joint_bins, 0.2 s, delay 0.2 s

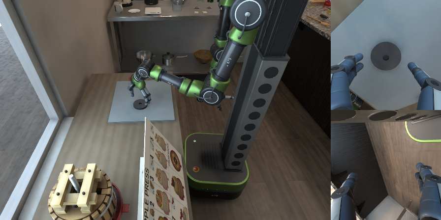R joints -10 -8 28 7 -109 10, -72 -236 588, -75 -13 -64, 65 -7 -75, 126, tips 0 -75 146, 12 74 147, -12 74 147. L joints -17 5 100 11 -66 164, 531 59 845, 0 0 -100, 84 -54 0, 100, tips 0 59 146, 12 -58 147, -12 -58 146. Torso joints 647. Base. Camera 310 998 1604, 6 -74 -67, -100 -7 0

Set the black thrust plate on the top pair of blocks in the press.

128 128 128 128 128 128 255 128 128 128 128 128 128 128 128 128 128 128 121 129 135 126 203 128 128 128 128 128 128 128 128 128 128 128 128 128
